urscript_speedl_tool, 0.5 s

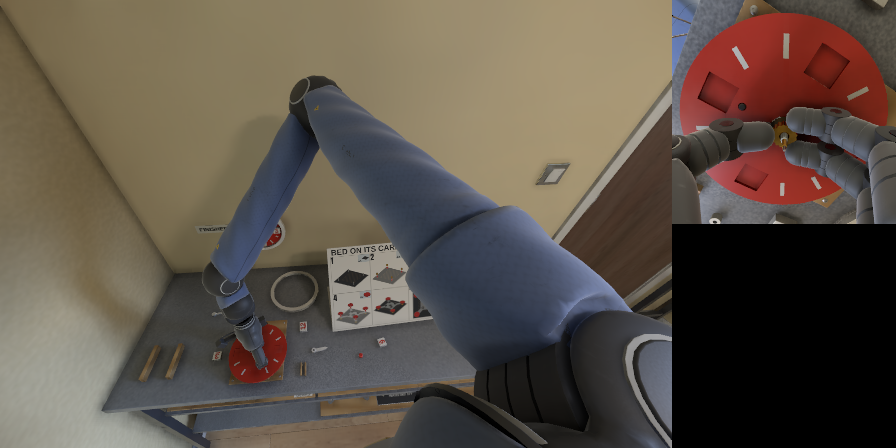R -248 805 347, 0 100 0, -53 0 85, 8, tips 0 -19 158, 15 11 160, -15 12 160. Base. Camera 840, 0 63 77, 100 0 0

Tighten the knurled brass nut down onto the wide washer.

speedl(in_tool([0.002, -0.002, 0.000, 0.00, 0.00, 0.44]), a=5)
rq_move(255)
set_thumb([0.000, 0.004, 0.001])
set_index([0.000, -0.004, 0.000])
set_middle([0.000, -0.005, -0.001])
set_base([0.000, 0.000, 0.000])
